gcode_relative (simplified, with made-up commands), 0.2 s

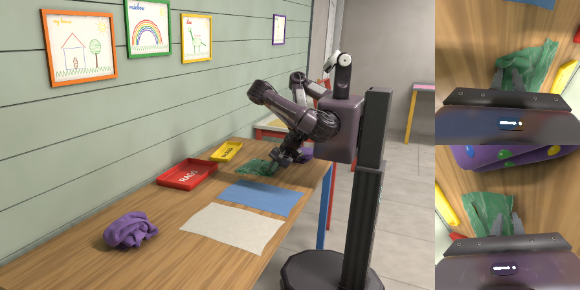R 345 -85 805, 50 3 -87, -87 0 -50, 20. L 345 52 804, 50 -3 -87, 87 0 50, 20. Base. Camera -280 1641 1486, 49 -82 -31, -86 -51 0

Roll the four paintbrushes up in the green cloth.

T1 G91 G1 X-4.2 Y1.9 Z18.7 A2.0 B2.9 C1.1 S59.8
T2 G91 G1 X-4.6 Y-0.5 Z18.6 A-1.9 B2.5 C-1.0 S59.7
